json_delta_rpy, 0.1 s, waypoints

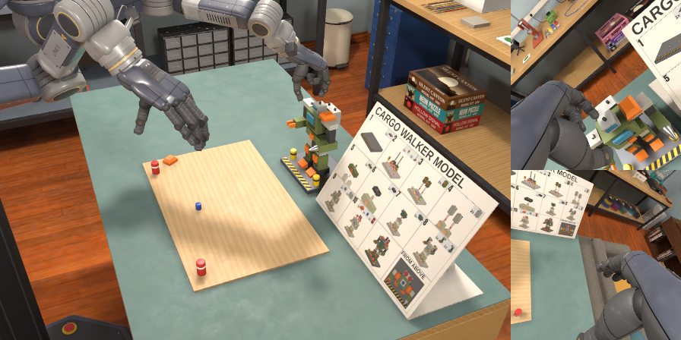R 483 -62 411, 0 0 -100, 100 0 0, 96, tips 15 -12 123, 21 106 124, 4 106 125, -13 107 122, -28 104 102. L 652 438 248, 2 0 -100, -86 -51 -2, 26, tips 15 -18 124, 16 -75 125, 7 -43 71, -10 -40 61, -22 -39 56. Base. Camera 827 -809 914, -20 78 -59, 97 25 -1

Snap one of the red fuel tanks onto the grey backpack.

{"right": {"rotation": {"roll": 0.0, "pitch": -0.1, "yaw": 0.0}}, "left": {"position": {"x": -48.5, "y": -12.3, "z": -10.0}, "rotation": {"roll": -1.7, "pitch": -0.6, "yaw": -12.3}, "grip": 0.26, "thumb": {"thumb_x": 0.3, "thumb_y": -0.1, "thumb_z": 0.0}, "index": {"index_x": 0.0, "index_y": 1.1, "index_z": -0.1}, "middle": {"middle_x": -0.5, "middle_y": -0.4, "middle_z": 1.8}, "ring": {"ring_x": 0.0, "ring_y": 0.0, "ring_z": 2.0}, "little": {"little_x": 0.9, "little_y": 0.4, "little_z": 3.1}}, "base": {"forward": -0.1, "left": 0.1, "turn_left": 0.0}}
